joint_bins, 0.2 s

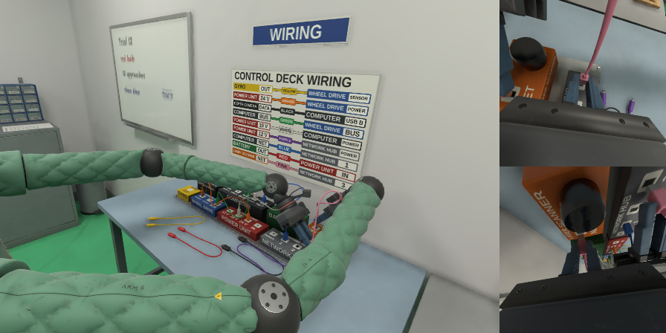R joints 80 35 -66 53 113 -92 -80, 1007 -299 106, -10 65 -76, -99 -15 0, 14. L joints 85 4 -87 67 102 -46 -25, 903 -343 81, 11 -72 -68, -99 -16 1, 14. Torso joints 531. Base. Camera 299 -764 587, 60 73 -34, 78 -62 4

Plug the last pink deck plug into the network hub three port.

127 128 128 128 128 129 128 0 126 128 129 128 128 129 127 0 128 128 128 128
